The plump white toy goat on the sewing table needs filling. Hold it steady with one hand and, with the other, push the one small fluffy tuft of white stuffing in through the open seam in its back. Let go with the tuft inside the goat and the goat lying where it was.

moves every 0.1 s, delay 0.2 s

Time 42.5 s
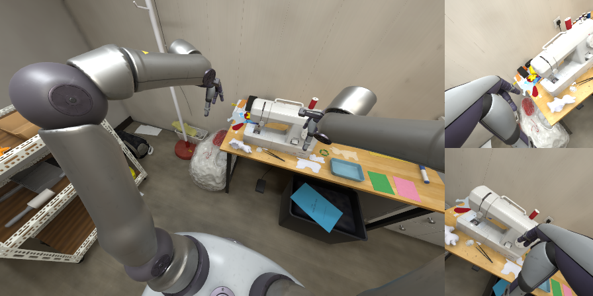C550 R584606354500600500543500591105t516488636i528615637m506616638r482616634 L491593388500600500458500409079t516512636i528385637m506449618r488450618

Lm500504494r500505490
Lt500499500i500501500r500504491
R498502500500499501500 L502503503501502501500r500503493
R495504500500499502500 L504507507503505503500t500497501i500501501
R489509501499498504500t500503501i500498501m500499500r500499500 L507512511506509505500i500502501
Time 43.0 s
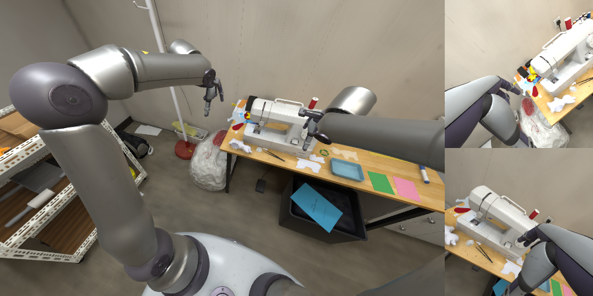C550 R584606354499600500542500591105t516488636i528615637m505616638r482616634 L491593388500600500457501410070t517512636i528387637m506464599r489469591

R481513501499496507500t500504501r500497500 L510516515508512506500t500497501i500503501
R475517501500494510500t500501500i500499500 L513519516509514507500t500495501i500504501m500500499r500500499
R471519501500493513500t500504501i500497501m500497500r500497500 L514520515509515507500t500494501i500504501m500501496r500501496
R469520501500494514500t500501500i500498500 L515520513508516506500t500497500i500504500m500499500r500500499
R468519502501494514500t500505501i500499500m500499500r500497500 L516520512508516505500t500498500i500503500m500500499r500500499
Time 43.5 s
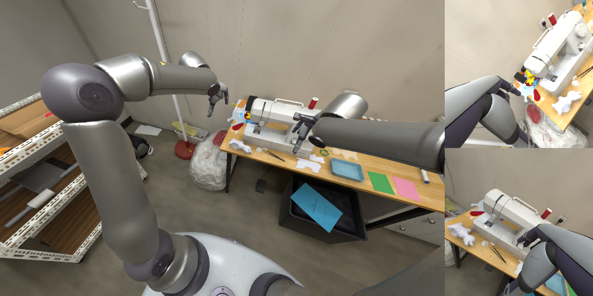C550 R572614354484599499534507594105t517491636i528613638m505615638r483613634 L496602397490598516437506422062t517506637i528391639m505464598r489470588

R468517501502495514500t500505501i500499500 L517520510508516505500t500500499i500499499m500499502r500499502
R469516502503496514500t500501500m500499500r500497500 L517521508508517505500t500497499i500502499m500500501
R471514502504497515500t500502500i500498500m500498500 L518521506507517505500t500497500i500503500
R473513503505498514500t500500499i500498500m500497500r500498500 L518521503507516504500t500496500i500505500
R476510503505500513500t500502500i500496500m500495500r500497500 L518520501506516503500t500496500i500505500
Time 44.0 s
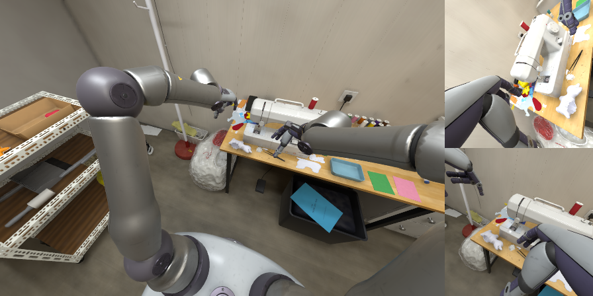C550 R556622355462592500524510597099t517495637i528610638m505613638r483609634 L505612402488594532418508444057t517502637i528394638m505463598r489469588

R480509502504501511500i500496500m500495500 L516519500505514503500
R484508503505502510500t500502500i500499500m500499500r500496500 L515517499504513502500t500497500i500502500r500500499
R486508504506503510500t500500499m500499500r500499500 L516518498505514502500r500500501
R490508504507505510500t500503500i500497500m500495500r500496500 L519521495505516502500i500501500r500501500
R500510503508508509500t500503500m500495500 L522523492505518501500t500496500i500504500m500501497r500501498
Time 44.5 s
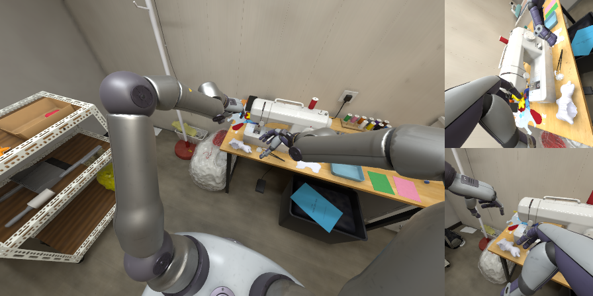C550 R543627357441580510523505597093t517498637i528607638m506608638r483605634 L515623403493589545404507472049t517497637i527400638m506463598r489469588

R510511500509509508500t500505500m500495500r500495500 L521523490505518501500i500503500m500500501r500500499
R515511499508510506500t500504500i500497500m500495500 L520523489505518500500t500495500i500505500m500500501r500499500
R515511498508512504500t500504500i500497500m500495500r500496500 L521524486504518500500t500495500i500505500
R513510499507513502500t500503500i500497500m500496500 L520523483503518499500t500495500r500500501
R512509499506513500500t500504500i500497500m500496500r500496500 L519522480503518498500t500496500i500505500
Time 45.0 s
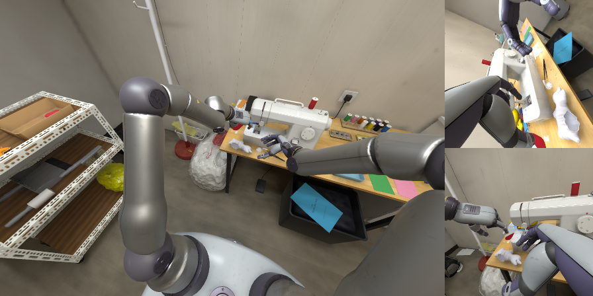C550 R548632359435569533540494591081t517503637i527601638m505600638r484600634 L527636398508584553400506506041t517492637i526405638m506464599r489469588

R510508499506513498500i500497500 L517521478503518498500t500496500i500505500
R508508499505513496500t500504500i500497500m500496500r500496500 L517519478503518497500t500496500i500505500
R507507500504514495500i500497500 L516518479502518496500t500496500i500505500
R506507500503514494500t500503500i500497500m500497500r500497500 L514517482502518496500i500505500
R507507501502511494500i500497500 L513516487502517495500t500497500i500504500
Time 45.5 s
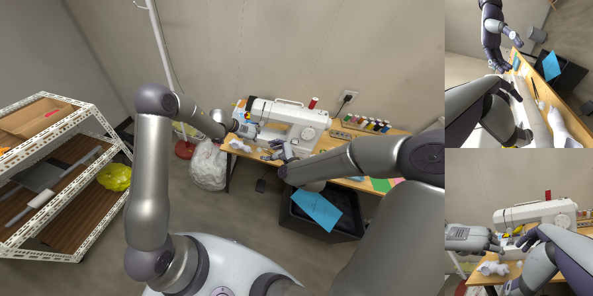C550 R554636359447566553559484579072t517508637i527597638m505595638r484595634 L537645387528581552407508537032t517486637i526412638m506464599r489469588

R507508502501509494500t500503500i500497500m500497500r500497500 L513516490501516494500t500497500i500504500
R512514504501506496500i500497500r500498500 L517520496500511496500t500496500i500504500
R517520507t500504500i500497500m500497500r500497500 L522525502500505498500t500496500i500504500
R517525510i500496500 L523527514t500496500i500504500
R510525512i500496500m500498500r500498500 L519526526t500496500i500503500
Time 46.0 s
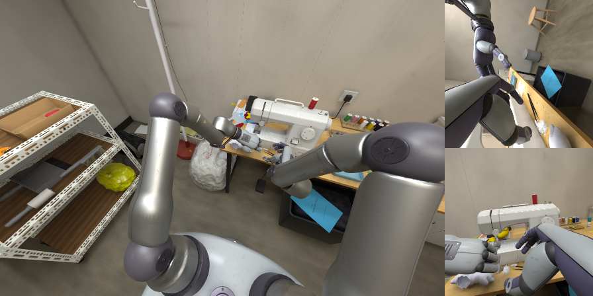C550 R560642361464569563570475567064t517511637i526593638m506591638r485592634 L547655382546577544421513560024t517482637i525418638m505464599r489469588

R506520510i500500499 L513520525t499500500i500501500
R504513506t500504500i500499500m500498500 L507513517t500497499i500505499m500501498r500500498
R502506503t500501500m500499500 L503506509t500499500i500501500m500500499r500499500
Ri500498500 L501503503i500502500r500501500
Lt500497500i500502500m500501497r500501498
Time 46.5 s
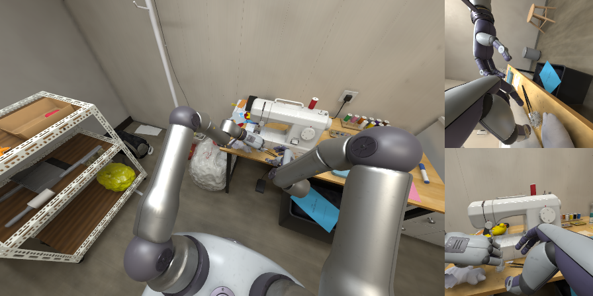C550 R564652365463569563570476567058t517515637i526590638m505589638r485590634 L554666392547577544421514560018t517478636i525423638m506464598r489469587

Lt500499500i500499500m500500501r500500501
hold
L501502501500500501500
L503506503
L505511505
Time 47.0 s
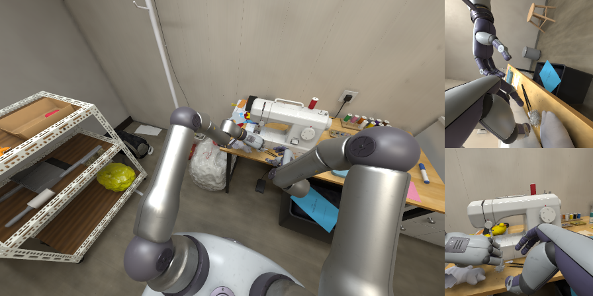C550 R564652365463568563570476567057t517515637i526588638m506589638r485590634 L554666392547576544421514560016t517476637i525423638m505464598r489469588

L506515506
L505515504
L503514502
L502512502
L501510502
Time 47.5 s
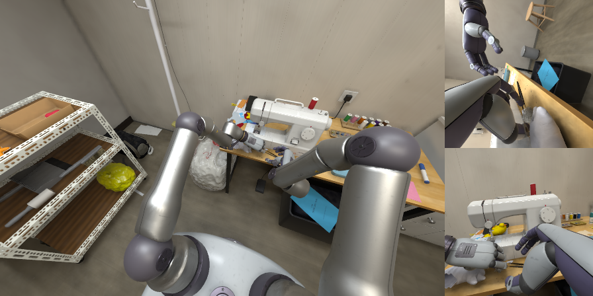C550 R564652365463569563570476567057t517515637i526588638m505589638r485590634 L557674394546577544421513560016t517476637i525422638m505464598r489469589

L501506501
L500505500
hold
Lt504502501
Lt503501501i500501500
Lt503497501i500504500
hold
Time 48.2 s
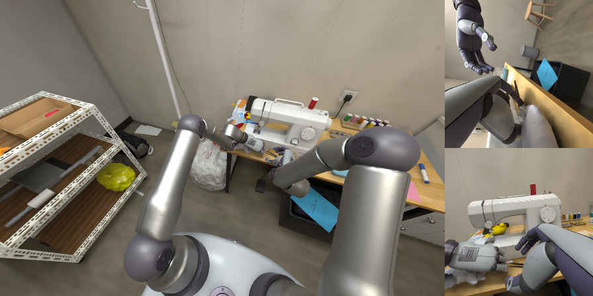C550 R564652365463568563570476567057t517515637i526588638m505589638r485590634 L557676395546577545421513560015t514474636i525422638m506464598r489469589

Lt502496500i499505500
Lt502494500i499506500
hold
Lt502495500i499507500
L500505501500499501500t502496500i499508499
Lt501496500i499509499
Lt501496500i499509499
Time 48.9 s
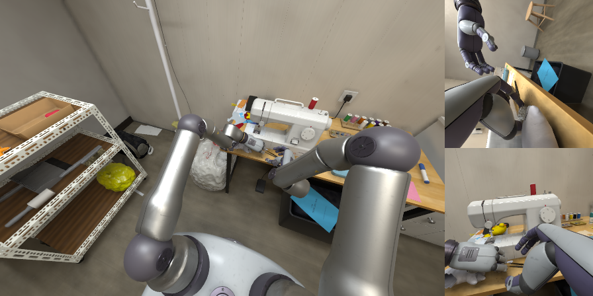C550 R564652365463568563570476567057t517515637i526588638m506589638r485590634 L557675394547576544421514560007t515469637i525426639m505464598r489469589

Lt501496500i499509499
Lt501496500i499510499
Lt500495500i499511499
Lt500495500i499512498
Lt500495500i499513498
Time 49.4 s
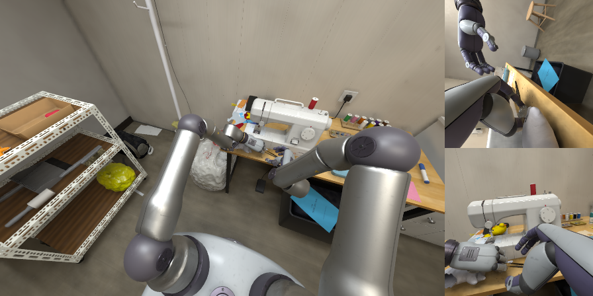C550 R564652365463568563570476567057t517515637i526588638m506589638r485590634 L558675394547577544421514560000t517463637i524429640m505464599r489469589

Lt500494500i499514498
Lt500493499i499513497
Lt500492499i499514496
Lt499492499i499513497
Lt499492499
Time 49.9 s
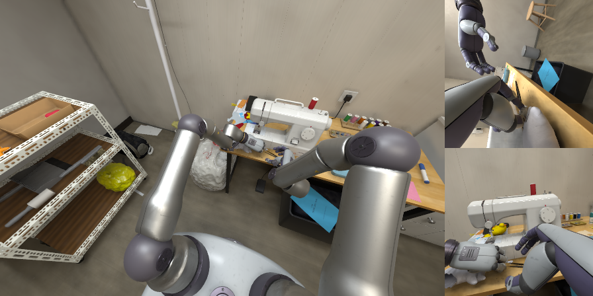C550 R564652365463568563570476567057t517515637i526588638m505589638r485590634 L558675395547576544421514560000t517460638i523437640m505463599r489469589

Lt499491499
Lt499492498i499508498
Lt500488496i499511496m500502497r500501498
Lt501484494i499515494m500502495r500502495
Lt501483494i499517493
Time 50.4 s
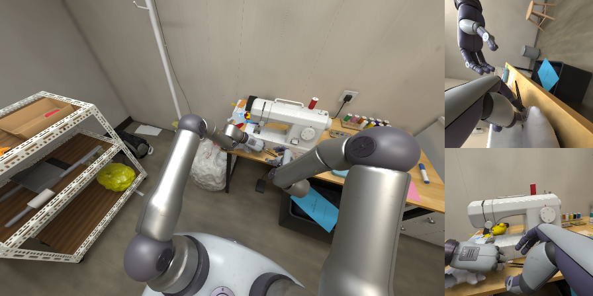C550 R564652365463568563570476567057t517515637i526588638m505589638r485590634 L558675395547576544421514560000t517458639i523440639m505462600r489469589

L498500500m500502495r500501495
L497492500m500502495r500501495
R498501503 L496483499502499500500t501487496i499515495r500501495
R496502506 L493478498503497499500t500490497i499511496m500502495r500501495
R491503513 L486474498506494497500t500491498i499510497r500501495
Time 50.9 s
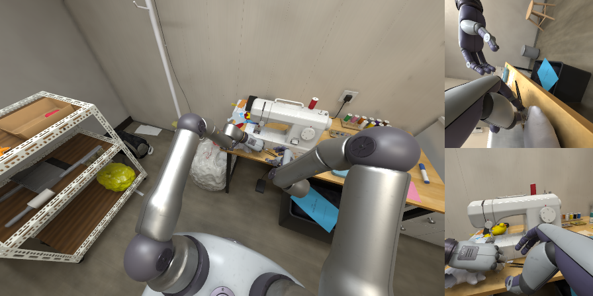C550 R564652365463568563570476567057t517515637i526588638m506589638r485590634 L557673394546577545420513559000t517456638i523441639m506462598r489471581

R486505519500501499500 L479472497509491495500i499510496r500500496
R480507525 L469476496510489495500t501488496i499510496m500502495
R476507529 L461483496510489496500t501486496i499511496r500499497
R473507529 L455490497509490496500t501485495i499512495r500500497
R471507527 L452496497507492497500t501485495i499514495r500500496
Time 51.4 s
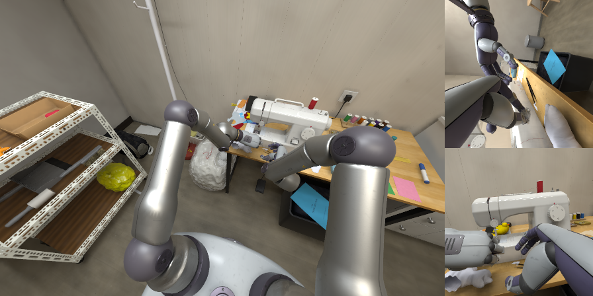C550 R558655374464569563570475567057t517515637i526588638m505589638r485590634 L547660394544567559414512550000t516458638i523443639m506462597r489472575

R472506524 L454500498506493498500t501484494i499515494m500502495
R475505519500500501500 L460501498505494498500t501484495
R482504513 L470501499504496498500
R489502508 L481501499502498499500t501487496i499511496m500502495
R495501504 L491501499501499500500t500490497i499508497
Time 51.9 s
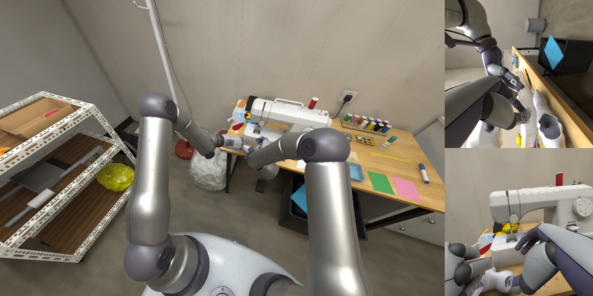C550 R543658387464569563570476567057t517515637i526588638m506589638r485590634 L523657393538556574408512538000t516457638i523443639m506462597r489472571

Lr500500502
L500500501r500500503
Lr500500504
Lr500500503
R500505501 Lr500500502
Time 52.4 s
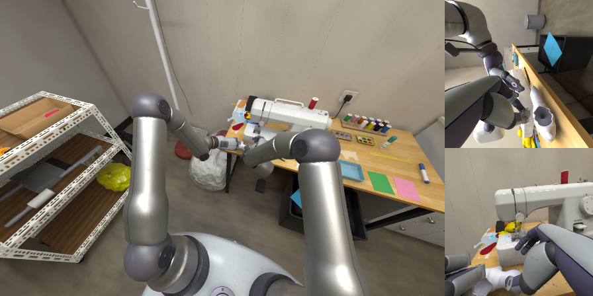C550 R540659390464569563570476567057t517515637i526588638m506589638r485590634 L518657392537554576408511537000t516457638i523442639m506462596r489472572

R499511504
R497518506 Lr500500501
R496522508500499500500t500501500i500498500m500498500r500498500 Lm500502495
R497522507t500502500m500499500r500497500
R498519505t500501500i500499500m500499500r500499500
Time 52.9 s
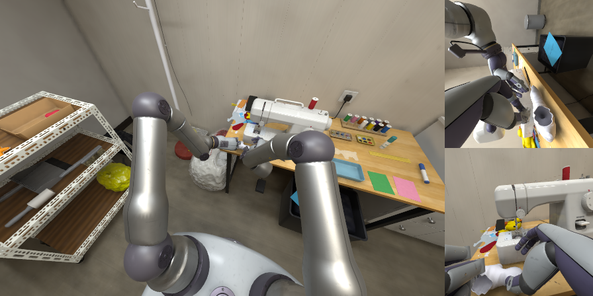C550 R539665391464569563570476567057t517515637i526588638m505589638r485590634 L518657393537554576408511537000t516457638i523442639m505462596r489472576

R498513504r500496500
R498508503t500504500i500498500m500498500
R499504501t499503500i500496500m500496500
Rt500503500i500498500m500498500r500496500
R500500500t499500500m500499500r500499500
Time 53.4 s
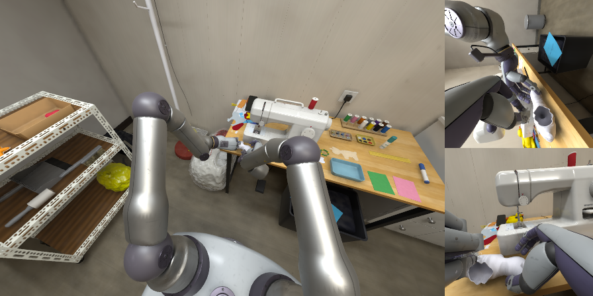C550 R538672394463569563570476567052t517518637i526586638m505587638r485585634 L518657393537554576408511537000t516457638i523442639m506462596r489472576

Ri500499500r500497500 Lm500502495
Rt500503500i500497500m500498500r500496500
Rt500501500i500499500r500499500
Rm500499500r500498500
Rt500504500i500498500m500498500r500497500 Lm500502495
hold
